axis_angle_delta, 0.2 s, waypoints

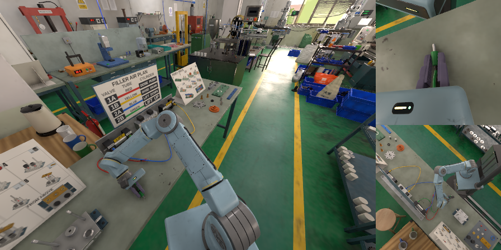R 304 306 14, -66 -44 -61, -55 84 -1, 12. Camera 20 159 641, 71 -23 -66, -31 -95 0

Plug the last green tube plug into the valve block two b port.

position: -0.6 -0.4 2.4; rotation: 0.18 -0.59 0.79 0.3; gripper: 0.0
